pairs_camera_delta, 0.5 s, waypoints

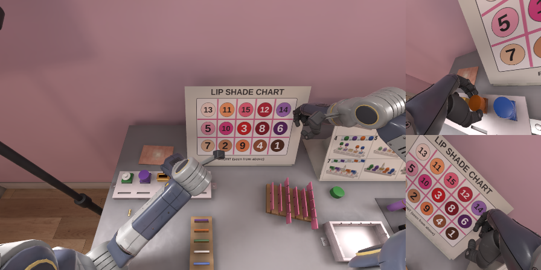R 311 -14 601, -1 61 80, -20 -78 59, 9, tips 17 30 106, 18 64 108, 7 43 74, -10 40 66, -21 39 60. L -74 137 655, 0 60 80, 56 66 -50, 33, tips 16 -22 125, 24 -70 126, 7 -71 126, -10 -40 66, -22 -39 59. Base. Head 0 53. Camera 662, 0 -60 -80

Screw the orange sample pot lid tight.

R: position x=+0 y=+1 z=-1 rotation rx=+0.0 ry=-0.3 rz=-0.6 thumb thumb_x=+0 thumb_y=+1 thumb_z=+1 index index_x=+0 index_y=-1 index_z=+0 middle middle_x=+0 middle_y=+0 middle_z=+0 ring ring_x=+0 ring_y=+0 ring_z=+0 little little_x=+0 little_y=+0 little_z=+0 | L: position x=-1 y=+0 z=+0 rotation rx=-0.3 ry=+0.1 rz=+0.3 grip=-17 thumb thumb_x=+1 thumb_y=-14 thumb_z=-3 index index_x=-1 index_y=+7 index_z=-1 middle middle_x=-1 middle_y=+8 middle_z=-3 ring ring_x=+0 ring_y=+0 ring_z=-4 little little_x=+1 little_y=+0 little_z=-3 | base forward=+0 left=+0 turn_left=+0.0
